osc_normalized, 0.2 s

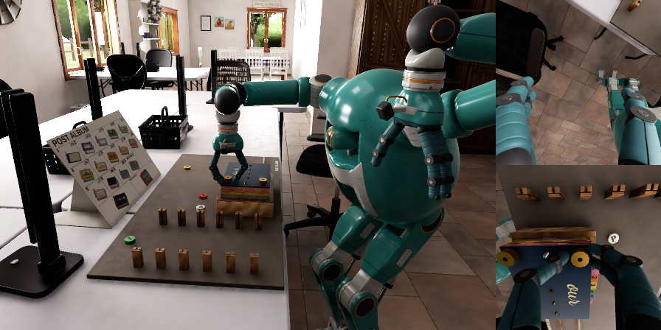R 495 -70 868, 0 0 -100, 92 -39 -1, 27, tips 0 -22 146, 12 21 147, -12 21 147. L 319 423 1053, 0 0 -100, 0 -100 0, 126, tips 0 75 145, 12 -74 147, -12 -74 147. Base. Camera 776 847 1275, -33 -88 -35, -94 35 1

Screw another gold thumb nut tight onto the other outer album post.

[-0.001, -0.008, 0.000, 0.002, 0.000, 0.681, 0.58, 0.000, 0.000, 0.000, 0.000, 0.000, 0.000, 0.000, 0.000, 0.000, 0.000, 0.000, 0.000, 0.000, 0.000, 0.000, -1.00, 0.000, 0.000, 0.000, 0.000, 0.000, 0.000, 0.000, 0.000, 0.000, 0.000, 0.000, 0.000]
